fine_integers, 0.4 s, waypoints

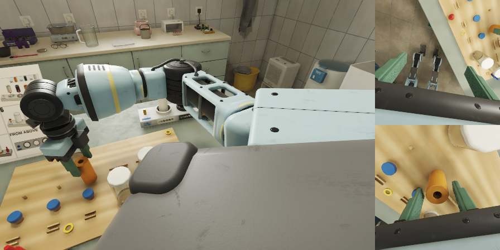R 524 -290 84, -2 0 -100, 28 -96 0, 54. L 431 -34 318, 0 0 -100, 0 -100 0, 110. Base. Head -70 40. Camera 129 -80 502, 26 -72 -64, -94 -34 0
52365,-28955,8430,31089,4455,-241,5431,43092,-3397,31752,-31408,4,10,11000,0,0,0,-12213,6954

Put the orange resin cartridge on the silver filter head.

52376,-28959,7405,31094,4457,-207,5431,43084,-3391,31770,-31408,3,5,11000,-7,15,0,-12201,6956
